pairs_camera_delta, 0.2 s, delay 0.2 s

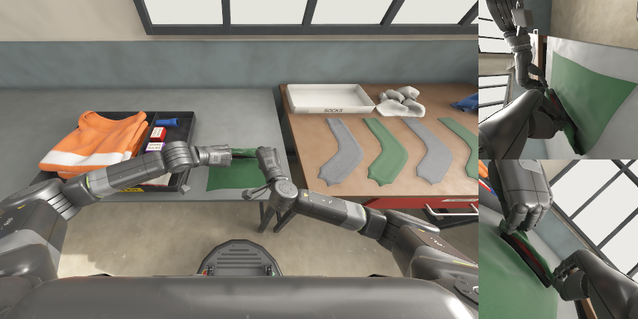R 85 -10 646, 0 -9 100, -24 -97 -8, 0, tips 18 46 122, 22 57 127, 8 53 126, -13 47 122, -27 49 110. L -67 -9 632, 0 -17 99, -99 -14 -2, 0, tips 14 -44 124, 22 -53 126, 4 -44 123, -13 -47 122, -28 -49 109. Base. Head 0 52. Camera 560, 0 -57 -82

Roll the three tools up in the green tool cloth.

R: position x=+0 y=+0 z=+0 thumb thumb_x=+3 thumb_y=+35 thumb_z=-23 index index_x=-4 index_y=-30 index_z=-15 middle middle_x=-3 middle_y=-14 middle_z=-7 ring ring_x=+0 ring_y=+0 ring_z=+0 little little_x=+0 little_y=+0 little_z=+0 | L: position x=-3 y=+1 z=-1 rotation rx=+1.2 ry=-0.1 rz=-0.2 thumb thumb_x=+8 thumb_y=-43 thumb_z=-28 index index_x=-4 index_y=+29 index_z=-15 middle middle_x=+1 middle_y=+9 middle_z=-6 ring ring_x=+0 ring_y=+0 ring_z=+0 little little_x=+0 little_y=+0 little_z=+0
